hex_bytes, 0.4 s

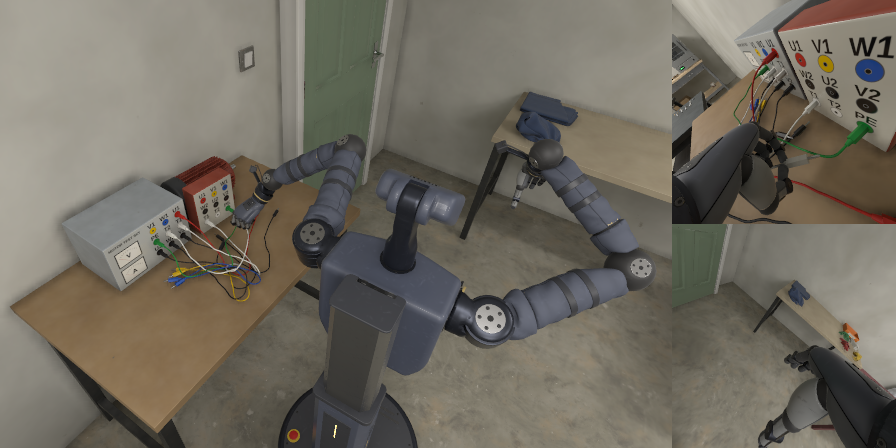R 569 710 929, 0 100 0, 49 0 87, 96, tips 15 -12 123, 21 106 124, 4 106 125, -13 107 122, -28 104 102. L -264 1049 1097, -8 99 11, 79 0 61, 0, tips 16 -38 105, 20 -53 108, 6 -45 63, -10 -43 56, -22 -41 51. Base. Camera 1107, 4 68 73, 100 -7 0

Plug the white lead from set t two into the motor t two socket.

8008008008008008000008008008008008008008008008008008008008008008008DB7568BF8757EE4C6FFD7FF7E97F27FE80E7F2800800800800800800800800800800800800
